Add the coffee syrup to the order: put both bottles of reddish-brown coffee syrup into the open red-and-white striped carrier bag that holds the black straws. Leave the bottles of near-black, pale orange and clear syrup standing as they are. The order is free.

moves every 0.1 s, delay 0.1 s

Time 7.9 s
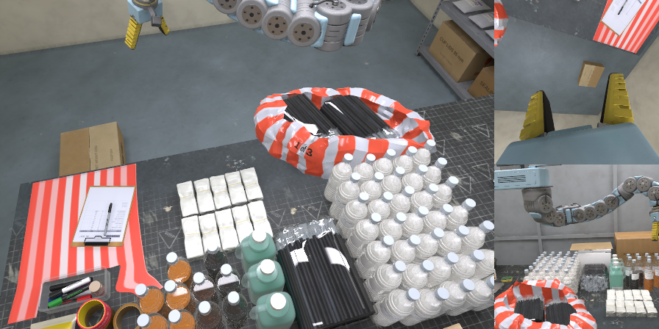C555 R422652475480598510430493428092e488606458

hold
B500503505
B500512518
B501524535
B502534549
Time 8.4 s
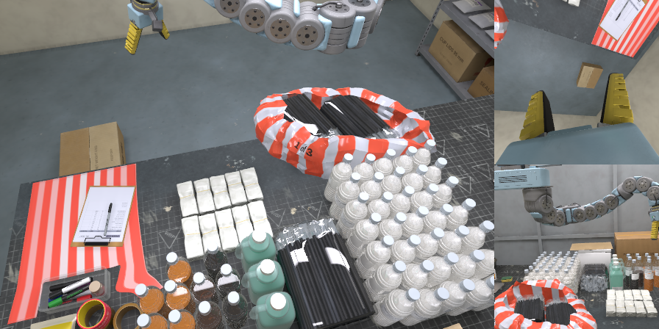C555 R424652465480598509433493426092e490606453

B503540559
B505543564
B507543564
B508538558
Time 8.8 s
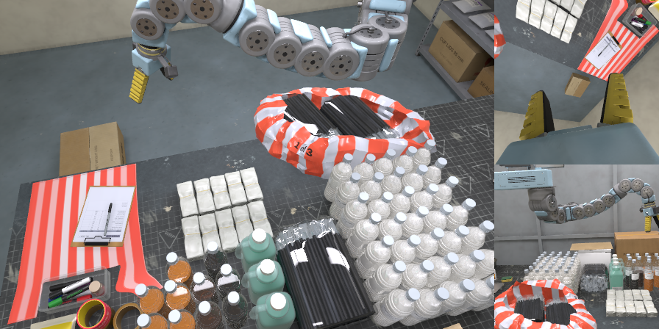C555 R438652413478598505448493415092e504606416

B508530547
B507521533
B504510516
hold
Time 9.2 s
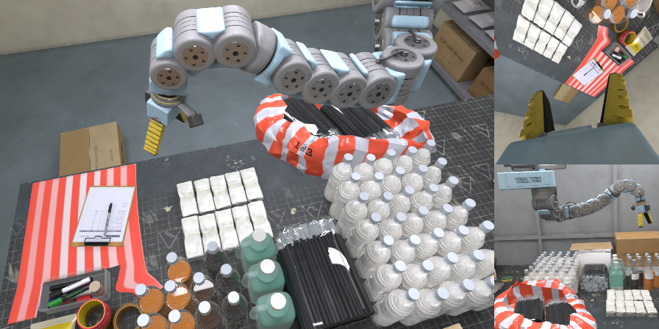C555 R452652378478597503460493409092e519606386

hold
hold
hold
hold
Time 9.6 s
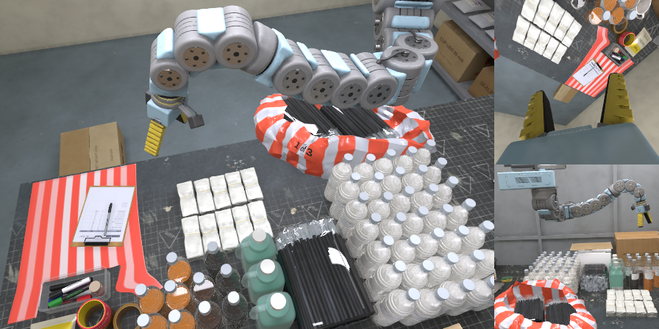C555 R452652379478597503459493409092e520606385

R499501490496507501463
R497502480493515503500
R498504472490521503500
R499508468488524503500
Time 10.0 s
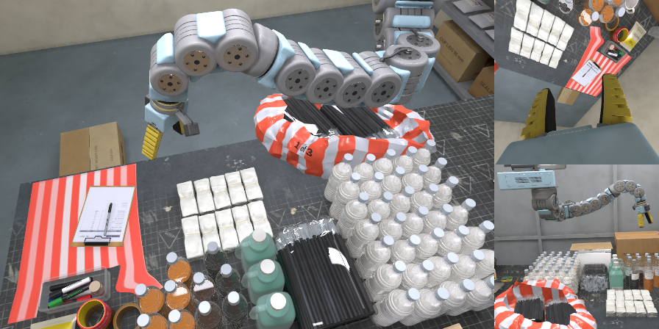C555 R452652374476597500450487414079e521605384

R498510466486525503500
R500513466485526502500
R502517466486526501500
R503521466486525500500
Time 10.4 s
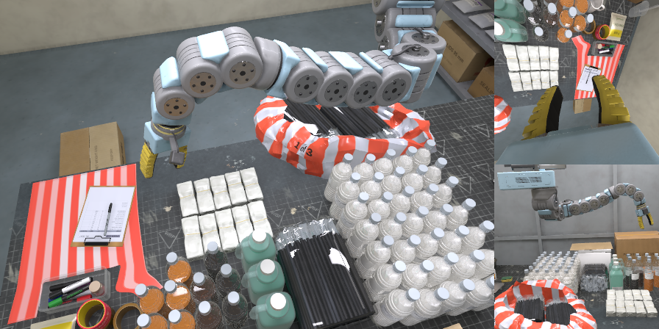C555 R452658357472595489420470448055e524606379

R504524465485525499500
R506528468485525498500
R508531468485525497500e501548505
R509535469485525496500e503542502
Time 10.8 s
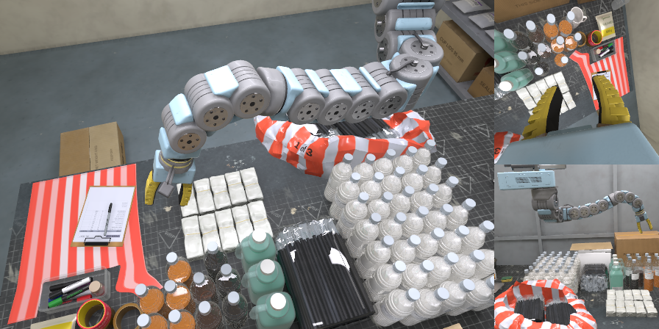C555 R454669342469593481406466489055e526617376

R512541468485526494500e507533496
R514541469486524494500e511526492
R513540473487522494500e510527496
R515542476488521494500e508533498
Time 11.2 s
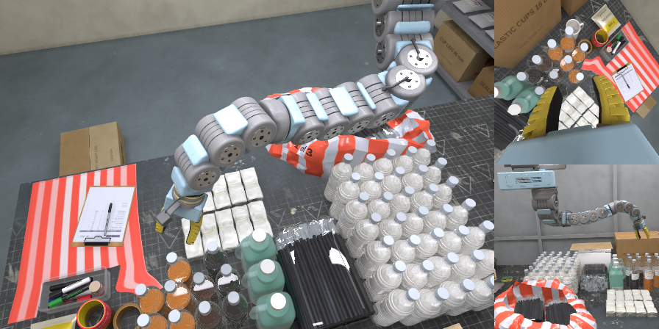C555 R459684331469592474407475526055e529632375

R515543479490520493500e506535501
R515543480490519493500e504536502
R513538484492517494500e502534504
R512532488494513495500e501530506
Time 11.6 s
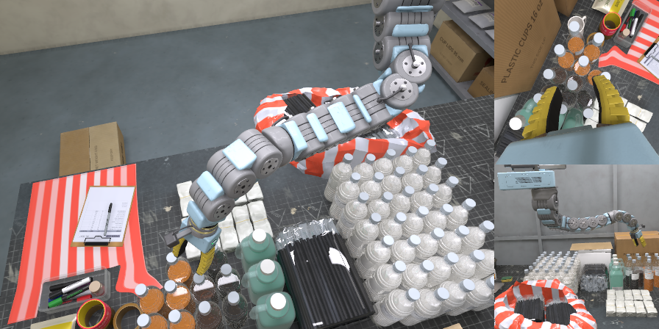C555 R467705320470590469419493559055e531647374

R508521492496508497500e500521505
R504511496498504498500e499512504
R501504499499502499500
hold
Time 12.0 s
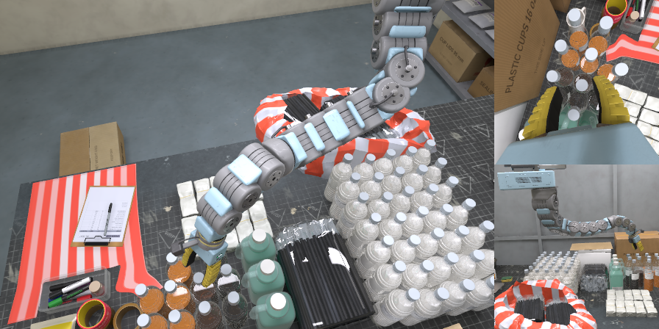C555 R469713317471590469427500568055e531656375

hold
R500501500
hold
hold
R498514502
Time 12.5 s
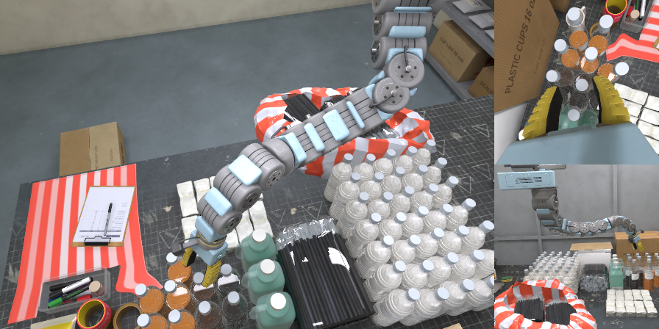C555 R470713317471590469427500568055e531656376

R496528503
R496533502499501500500
R495531498
R497529498
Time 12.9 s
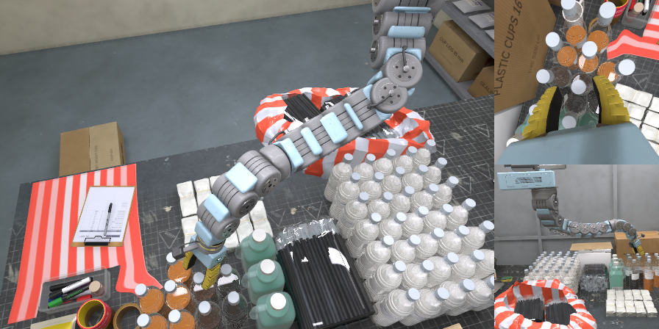C555 R468723317471590469427500568055e530661375

R497524498
R498518499
R498511499
R499506501
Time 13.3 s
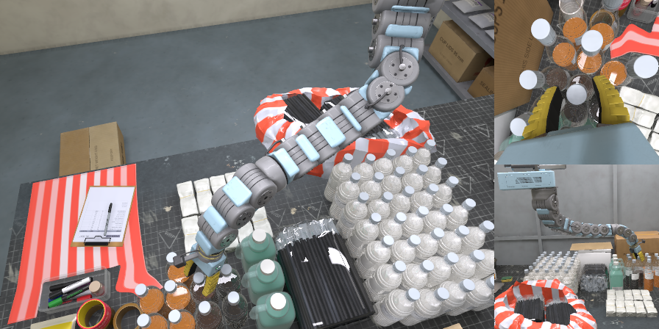C555 R467734316471590468427501568055e530664372

hold
hold
hold
R500500500500500500460
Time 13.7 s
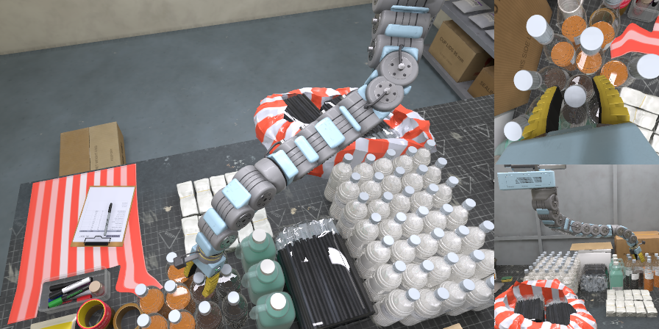C555 R467735316471590468427500569055e529665372

R500500500500500500460
R500500500500500500460
R500500499500500500464
hold
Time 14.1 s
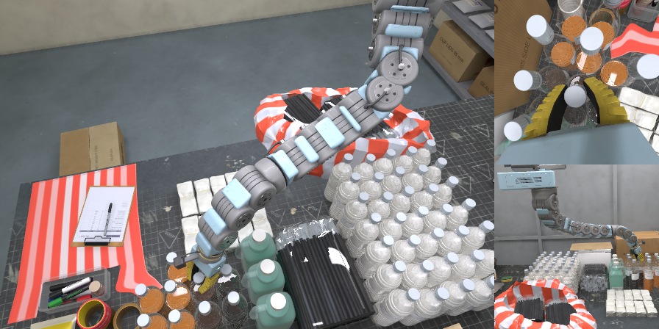C555 R467735316471590468427500569026e529665372

hold
hold
hold
R501490500
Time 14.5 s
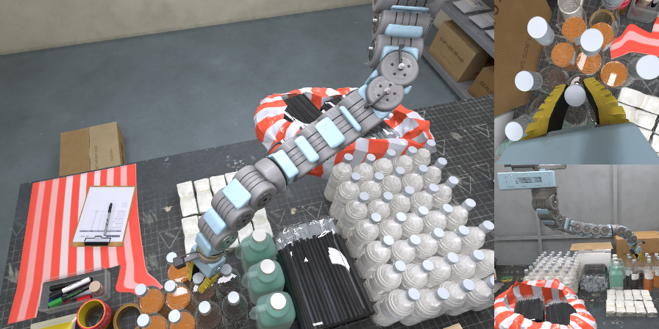C555 R467735316470590468427500569022e530665372

R500476500e501488502
R498460499500500500500
R498450499
R499448500
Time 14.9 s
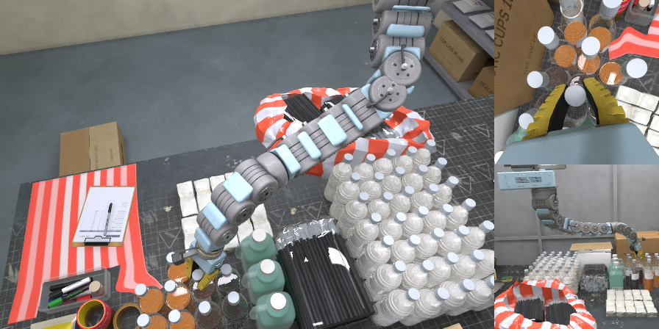C555 R467726317471590469427500569022e530661373

R498449499
R498449500
R499448498e498471496
R498449499e499469495
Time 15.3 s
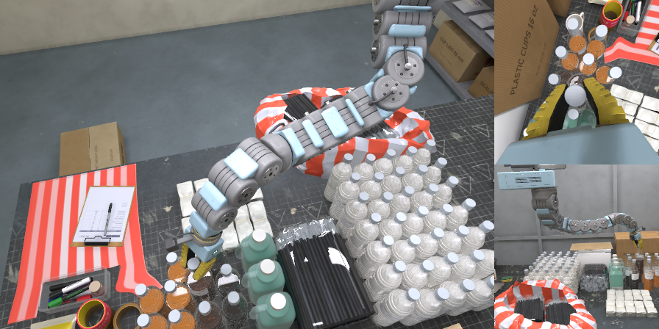C555 R467704317471590469427500568022e529651374

R499448499e499469495
R498449499
R498449499
R498449500
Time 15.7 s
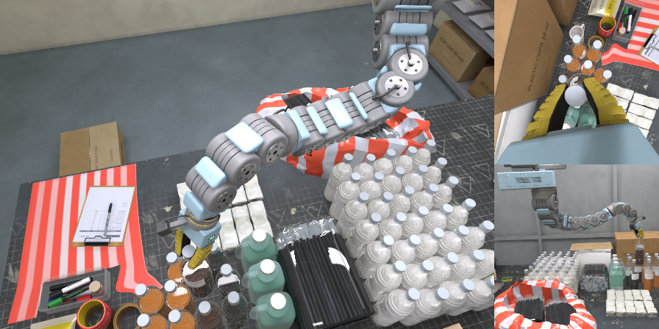C555 R467683317471590469427500568022e529638372

R499450500
R498453499
R498461499e502470493
R499478500e503480494
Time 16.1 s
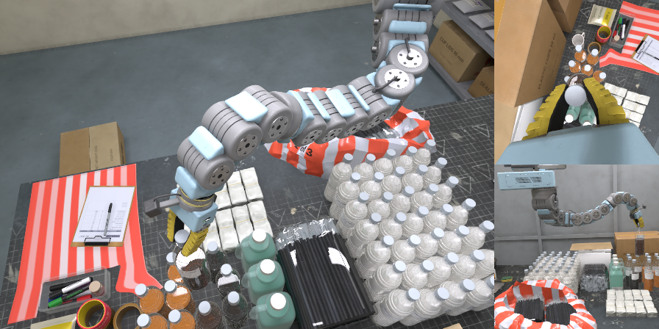C555 R467663316471591469427500568022e528625369

R500490499e503492498
hold
hold
hold
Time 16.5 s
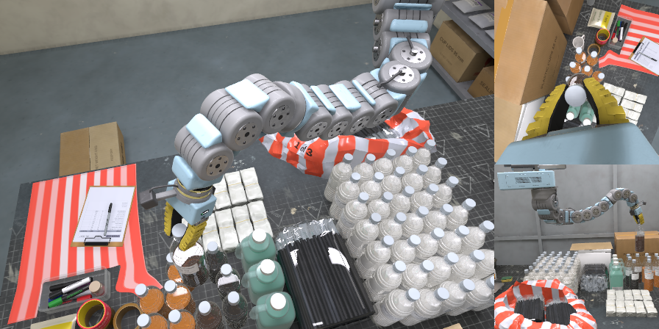C555 R467658317471590469427500568022e529620368

hold
R499497500
hold
hold
hold
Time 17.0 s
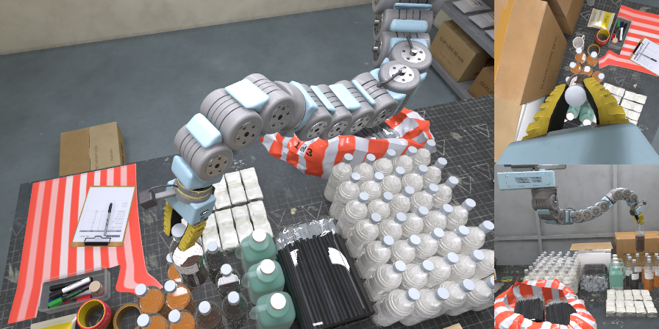C555 R467658317471590469427500568022e529620368

hold
B499499501
B499498502
B499497502
B498496503
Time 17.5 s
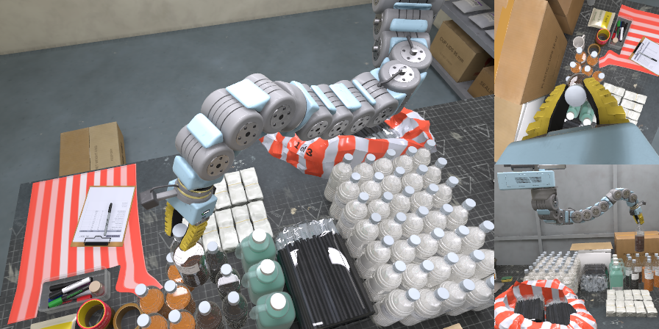C555 R467658317471590469427500568022e529620368

B498495504
B498494505
B497493506
B497493507
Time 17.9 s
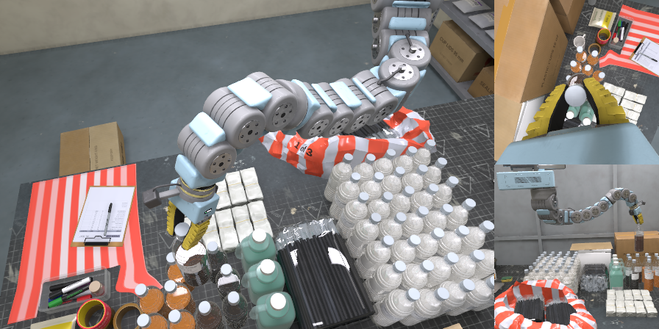C555 R469658317471590468426500567022e530620369

B497493507
B497493506
B497492506
B497492507
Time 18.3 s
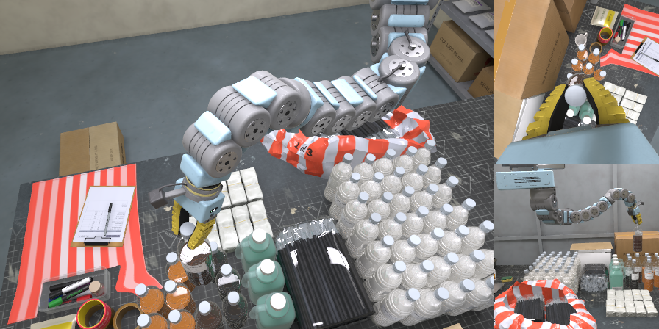C555 R471658317472590468425500566022e531620371

B497492507
B496493507
B496493506
B498493506
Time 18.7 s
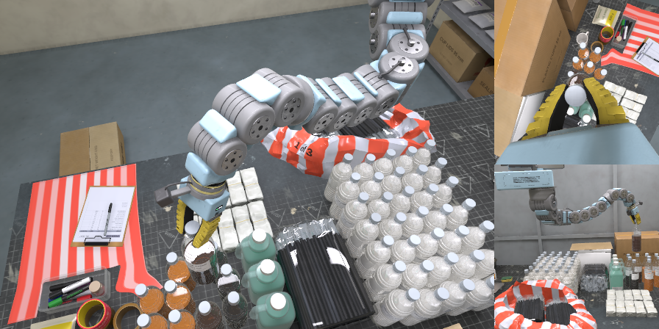C555 R473658318472590467423500564022e532620373

B498494505
B497496504
B498496504
B499496503
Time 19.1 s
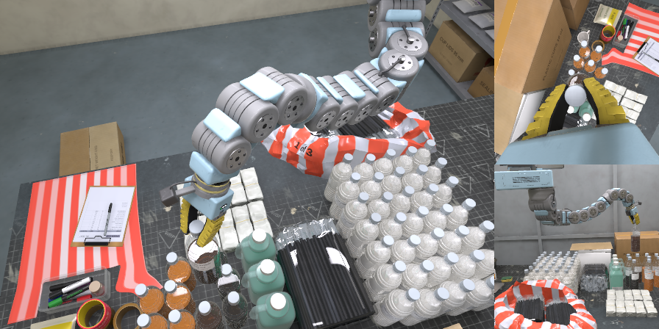C555 R475658319473590467422500563022e533620374

hold
B499499501
hold
B500499501
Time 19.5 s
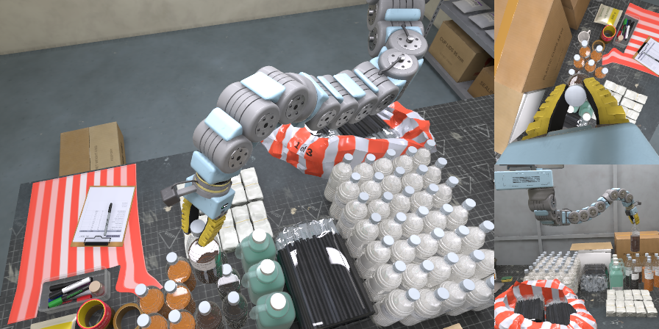C555 R476658319473590466422500562022e533620375

B499498502
B498497503
B498496503
B498495504
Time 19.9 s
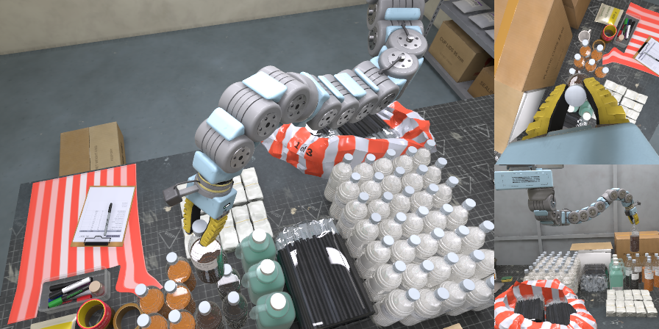C555 R477658319473590466422500562022e534620375

B497494505
B496494506
B497493506
B497492506
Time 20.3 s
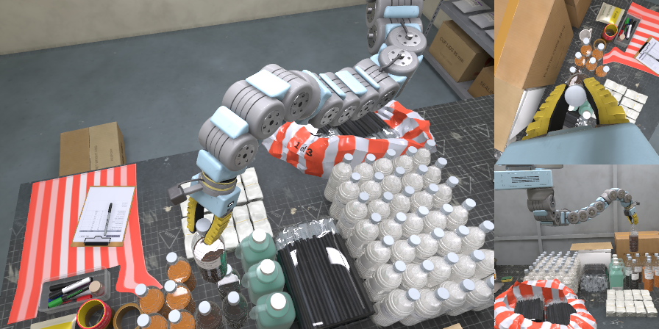C555 R479658320474590466421500561022e535620377

B496492507
B495492507
B495493507
B496493507
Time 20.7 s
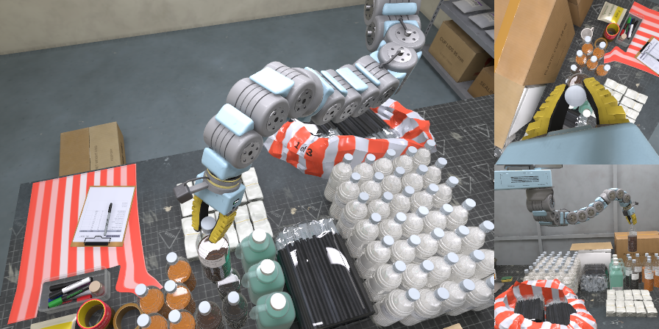C555 R481658321475590465419500559022e536620379

B497492506
B497493506
B496494506
B497495505
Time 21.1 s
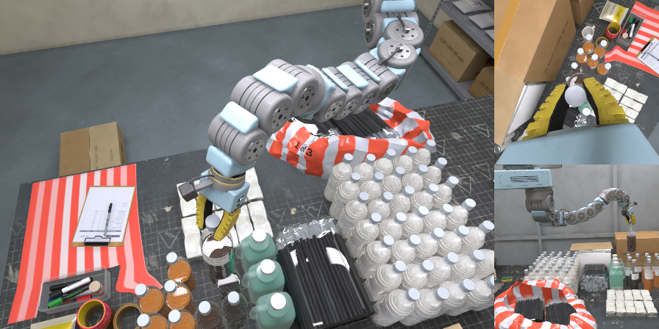C555 R484658321475590465418500557022e537620381

B497495504
B498496503
B499497502
R499497499 B499498502
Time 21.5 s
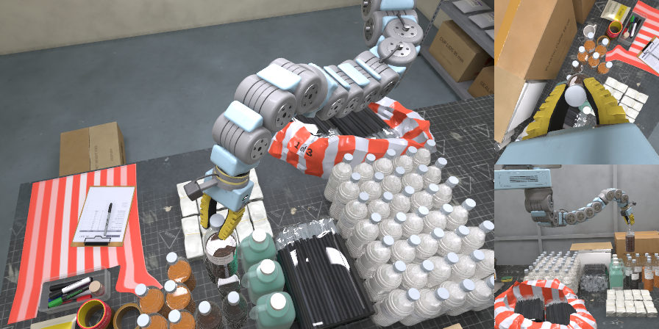C555 R485658322476590465417500556022e538620382

hold
hold
B499499501
B498497502
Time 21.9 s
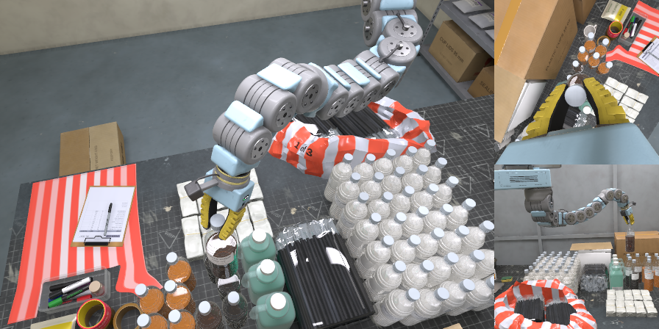C555 R486658322476590464417500556022e538620383

B498496503
B497496504
B496495505
B497493505
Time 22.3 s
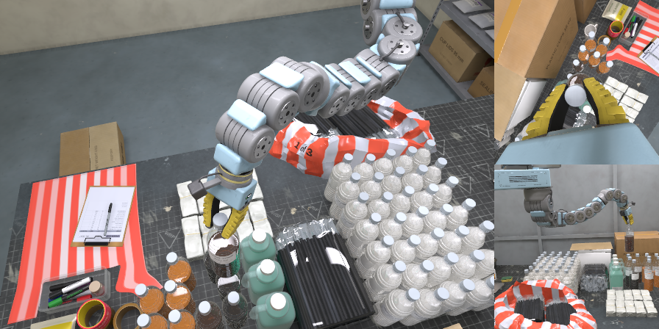C555 R487658323476590464417500555022e539620384

B496493506
B495493507
B496492507
B495492507
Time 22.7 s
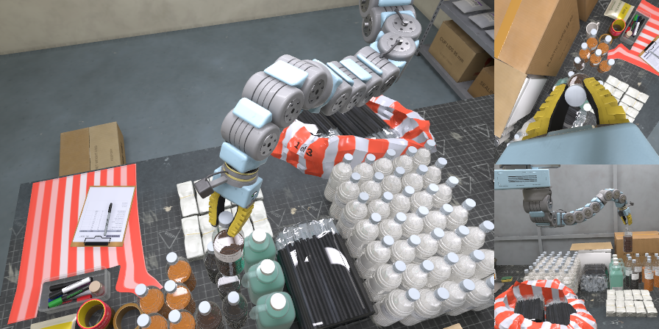C555 R490658324477590464416500554022e541620386

B494493507
B495492507
B496492506
B496493506
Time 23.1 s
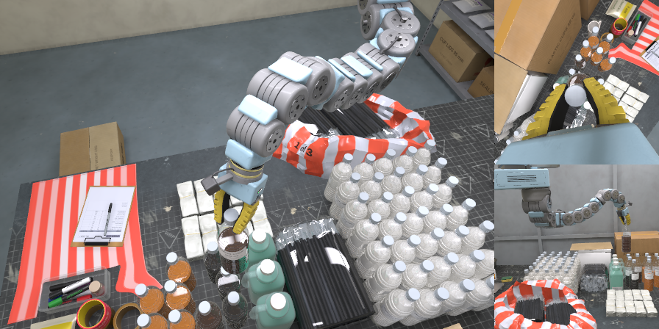C555 R492658325478590463414500552022e542620388

B496494505
B496495505
B497496504
B498496503
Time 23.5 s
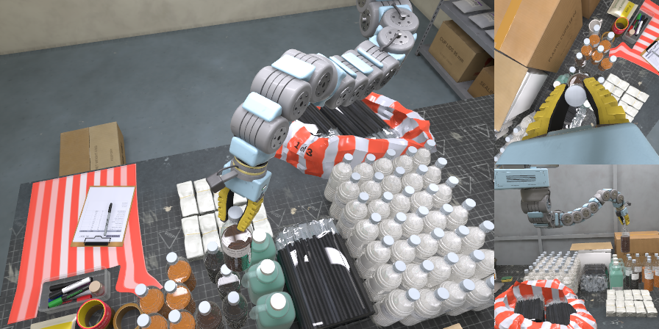C555 R495658327478590463414500550022e543620391

B498497502
hold
B499499501
B498497503
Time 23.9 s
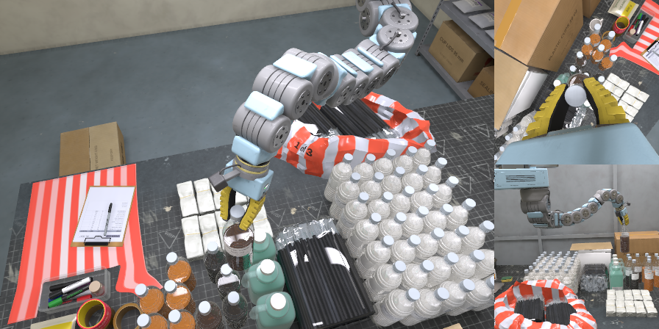C555 R495658327479590463413500550022e544620391

B496493506
B492489510
B489485514
B486480518
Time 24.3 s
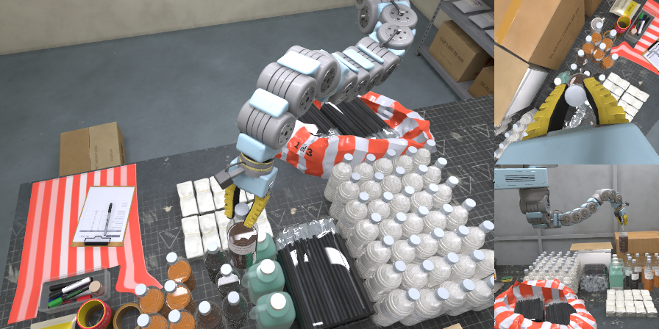C555 R499658329479590462412500548022e545620394

B482476521
B479472525
B476468528
B472466531
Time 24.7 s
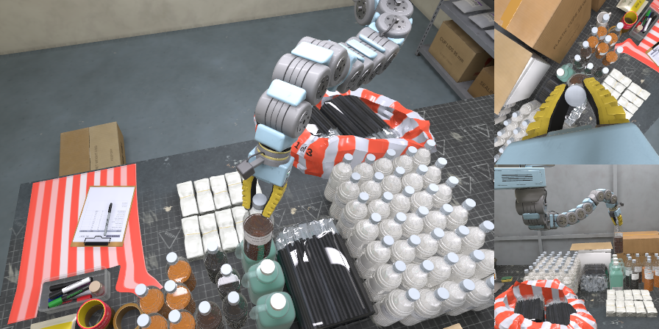C555 R508658335482590461409500542022e550620402

B468463534
B464460538
B460459540
B457458542
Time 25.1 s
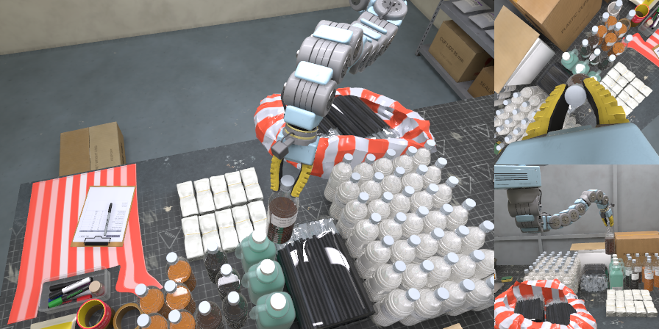C555 R522658346486590460406500533022e558620418

B454457543
B450456545
B446457547
B444458548
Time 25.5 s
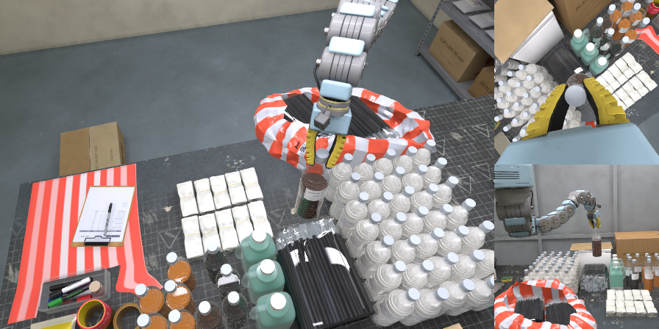C555 R546658368492590458402500518022e568620441

B442459549
B439462549
B438464549
B438466548
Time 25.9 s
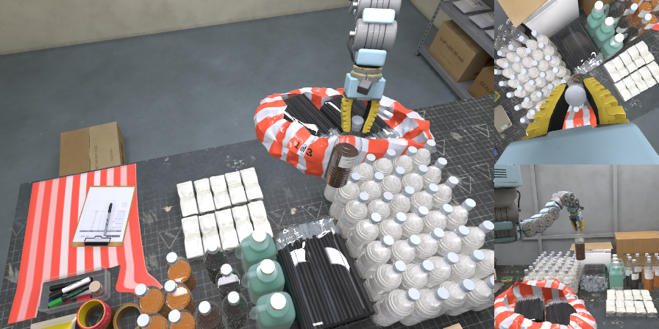C555 R571658395499590457400500503022e581620470

B438470547
B438473547
B439476547
B441479545
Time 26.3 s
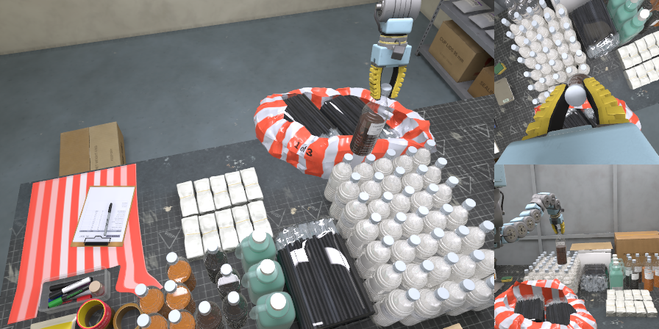C555 R592658421504590457401500490022e593620502

B444482542
B446485540
B449488538
B453490536
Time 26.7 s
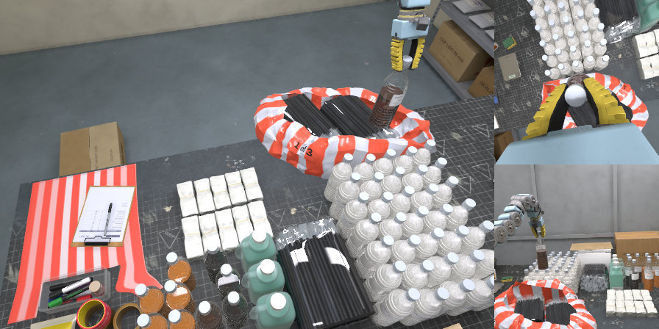C555 R616658455511590459403500475022e605620531

B458492533
B462495530
B466496526
B471496523
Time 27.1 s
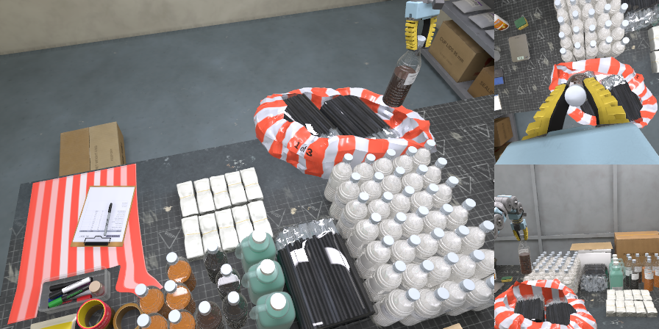C555 R631658477514590460406500466022e613620555

B476498519
B480499515
B485499512
B490500508
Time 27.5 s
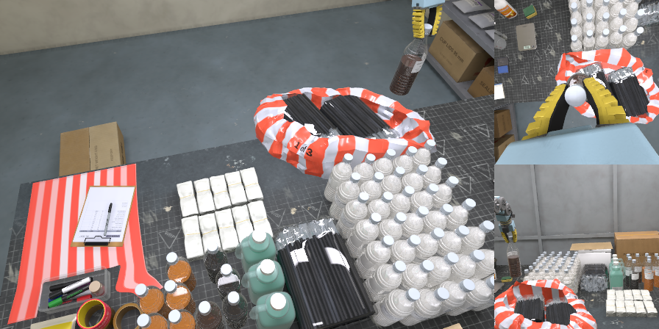C555 R640658492517590461408500461022e618620569

hold
hold
hold
hold
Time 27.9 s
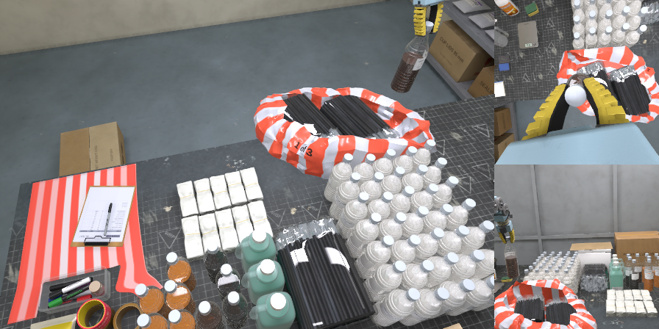C555 R642658496517590461409500459022e619620573

hold
R505513499
R511530497
R517540496
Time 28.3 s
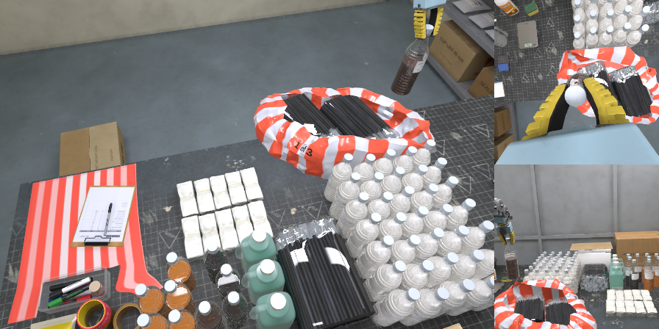C555 R643660495517590461409500459022e619621573

R521543495
R518545496
R512547497
R504549499e503525502
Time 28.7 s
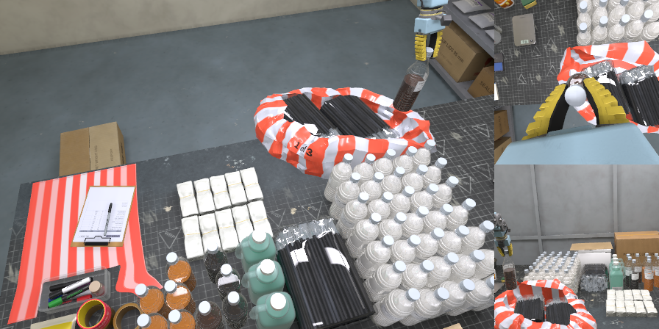C555 R652683494517590461409500459022e624632573

R501547500
R504543504
R508537506
R514532507
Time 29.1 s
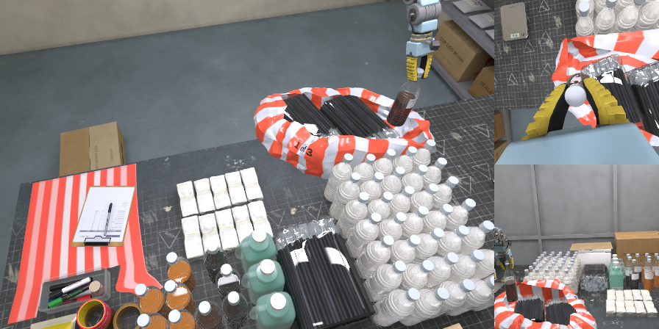C555 R654704494517590461409500459022e625643574

R514531507
R507538505
R502536501
R499532500
